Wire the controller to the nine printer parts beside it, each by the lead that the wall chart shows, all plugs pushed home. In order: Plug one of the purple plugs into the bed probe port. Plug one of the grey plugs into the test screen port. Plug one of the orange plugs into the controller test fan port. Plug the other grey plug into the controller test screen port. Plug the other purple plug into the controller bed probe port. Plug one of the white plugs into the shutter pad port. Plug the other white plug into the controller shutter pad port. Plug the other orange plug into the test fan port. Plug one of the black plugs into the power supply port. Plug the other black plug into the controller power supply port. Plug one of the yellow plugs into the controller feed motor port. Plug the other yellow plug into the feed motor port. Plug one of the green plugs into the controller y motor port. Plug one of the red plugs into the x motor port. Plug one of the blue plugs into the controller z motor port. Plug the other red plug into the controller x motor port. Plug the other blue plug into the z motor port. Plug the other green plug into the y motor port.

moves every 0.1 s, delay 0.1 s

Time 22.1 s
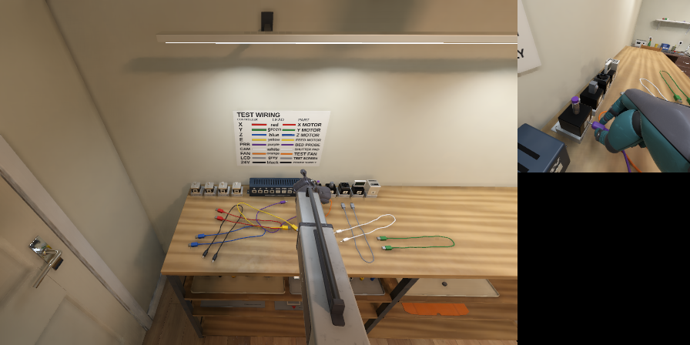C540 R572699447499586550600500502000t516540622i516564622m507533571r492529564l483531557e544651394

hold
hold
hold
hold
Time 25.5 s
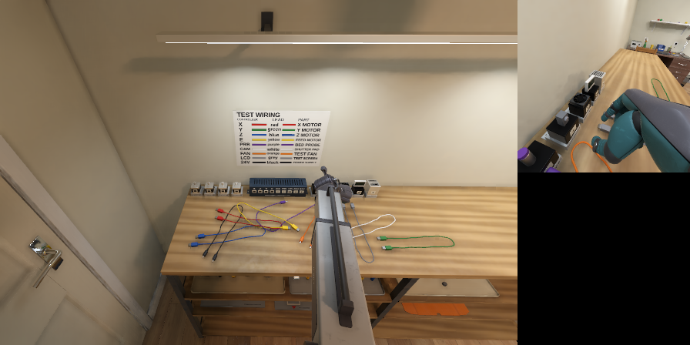C540 R594690438500586550600501499014t515526621i515574623m507535582r491531575l482531565e561643386

R538505486500502500500l500501505
R533508488500502500500
R521512493
R510514497
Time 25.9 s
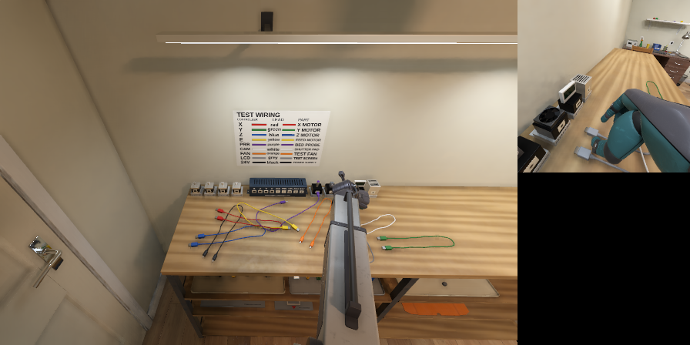C540 R611692432502587550600501495013t515525621i515571623m506536586r492531578l482532570e574645382

R504510499
R502505500
hold
hold
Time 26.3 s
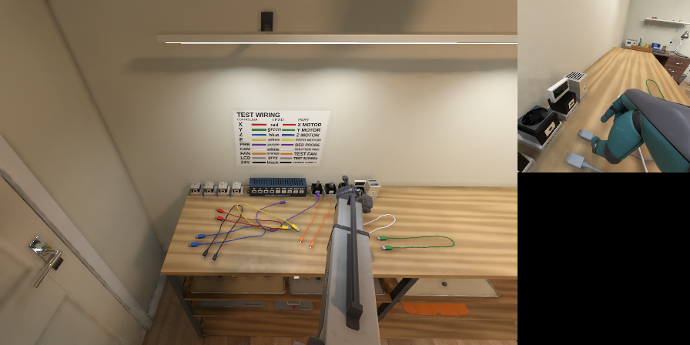C540 R614696431502587550600500495013t515525621i515571623m506536586r492531578l482532570e577649381

hold
hold
hold
R498500501
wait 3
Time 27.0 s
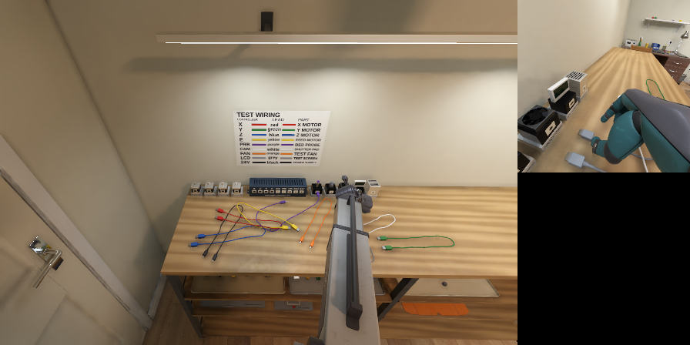C540 R613697431503587550600500495013t515525621i515571623m506536586r492531578l482532570e576649381

R500509505
R500518509
R500519510
R500516508i500501500
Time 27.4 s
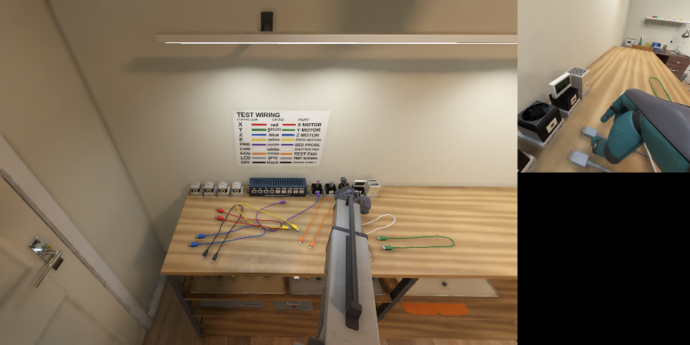C540 R614701433502587550600500495013t515525621i515571623m506536586r492531578l482532570e577652383

R500513506t500504500i500498500
R499511505t500507501i500494500
R499507503t500510500i500491499
R500504501t500509500i501491499
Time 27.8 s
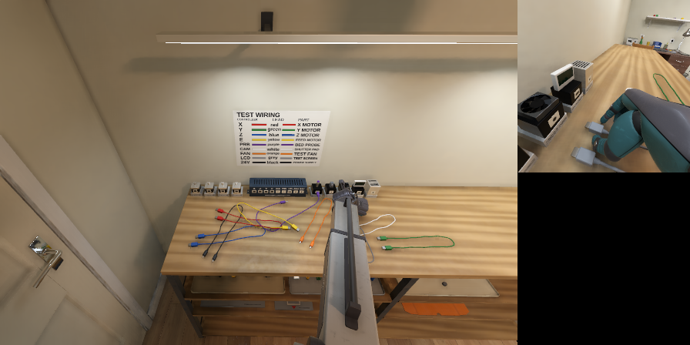C540 R614707435502587550600500495007t515530622i515567623m506536586r492531578l482532570e577657386

Rt500504500i501493499
Rt499499500i500501500
Rt500505498i500499500m500500499r500500499
Rt500512495i501492498m501498496r500499496l501499497
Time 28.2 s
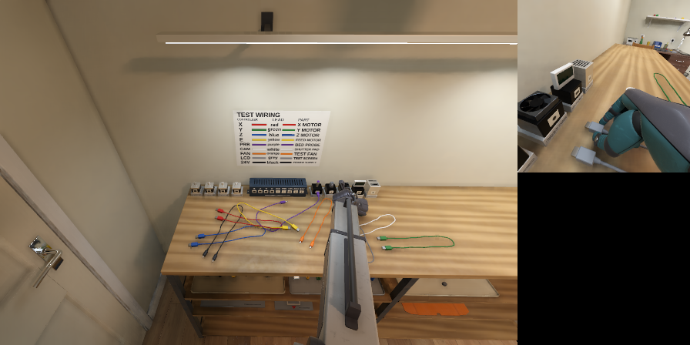C540 R614707435502586550600500495001t516534622i516563622m506536586r492531578l482532570e577658386

Rt501517493i502486496
R499500501t500512495i501489497m501498496r500499496l502499496
R499499501t500507498i501494499m500498496r500499496l502500496
R500498501t500504499i501496499m500498496r500499496l502500496
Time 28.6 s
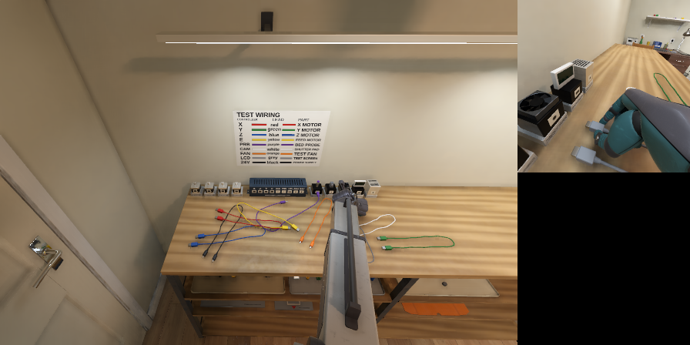C540 R614707435502587550600500495000t516537621i516563622m507534582r492530575l483531566e577658386

R500495500i501495499m500499496r500499496l501499496
R500493500t500505499i501493499m500499496r500499496l500499496
R499489501m500499496r500499496l500500497
R499486501m500499496r500499496
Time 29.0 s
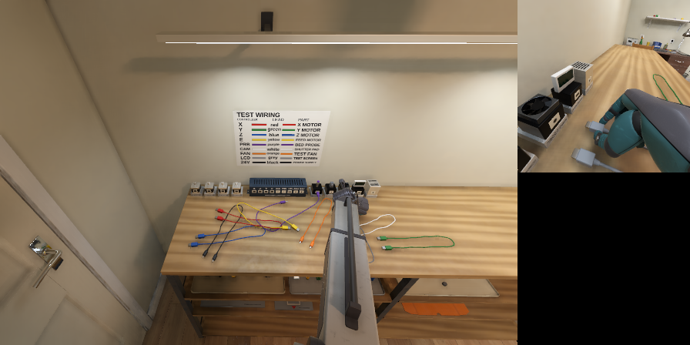C540 R614705435502587550600500495000t515536621i516563622m507532577r492529570l484530560e577657386

R499484501t501508498i501492498m500500497r500500496l500501499
R500484500
R500487500
R500490501500499499500t501509497m500501498r500500497
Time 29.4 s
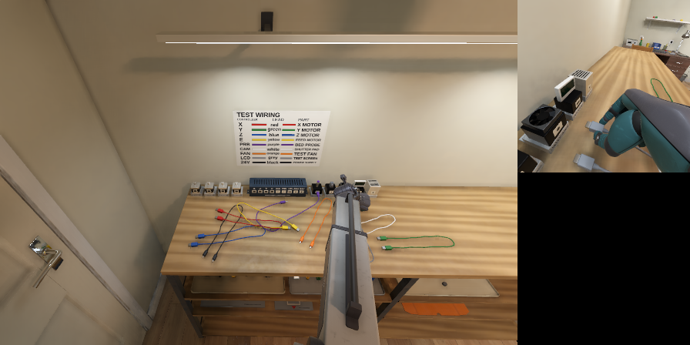C540 R614698435502587550600500495000t515536622i516562622m507532573r492528567l483531558e577651386

hold
R499499501500500500500
hold
hold
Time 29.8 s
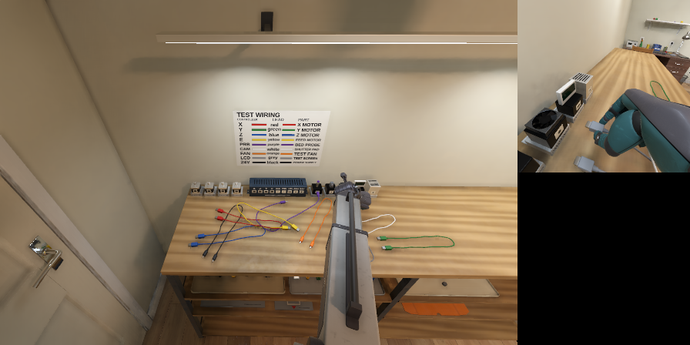C540 R614696435503587550600500495000t515536622i516563622m507533572r492528566l483531558e577649386

hold
R514497503
R526495506
R526498509
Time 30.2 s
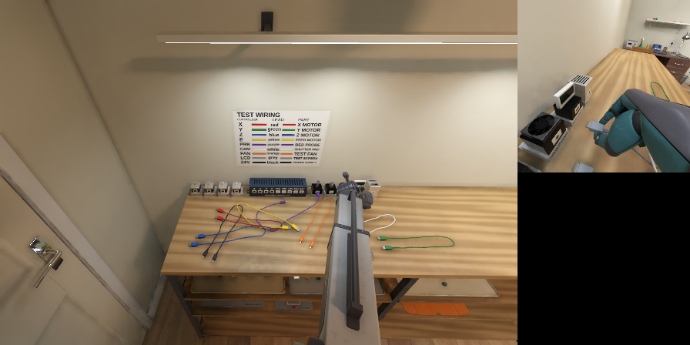C540 R618695436503587550600500495000t515536622i516563622m507533572r492528566l483531558e579649386

R519501510
R511505510
R504508509
R501509509
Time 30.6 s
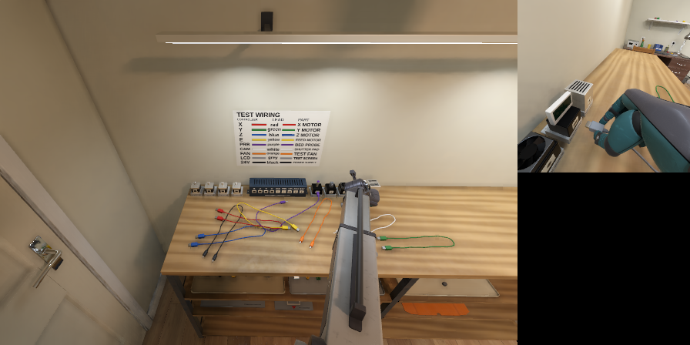C540 R625697440502587550600500495000t515536622i516563622m507533572r492528566l483531558e586649390

R500507509
R499504506
R499502502
hold
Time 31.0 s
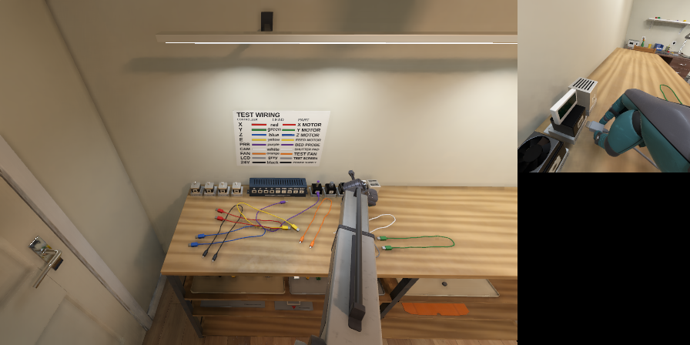C540 R625699443503587550600500495000t515536622i516563622m507533572r492528566l483531558e587652394

R500500501
hold
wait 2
R500500503
R500500507t502508498r499501498l501500500
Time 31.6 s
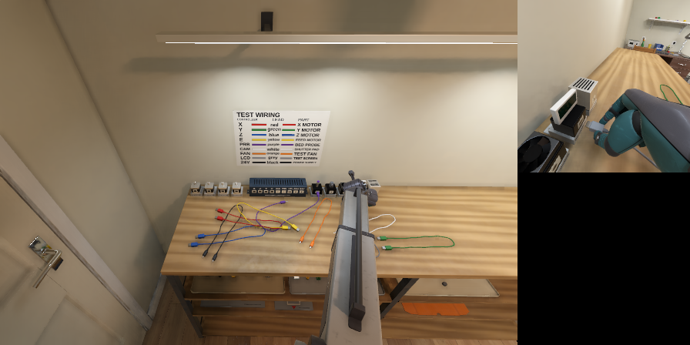C540 R625699443503587550600500495000t515536622i516563622m507533572r492528566l483531558e587652394

R500500507
R500500506
R500500504
R500500504
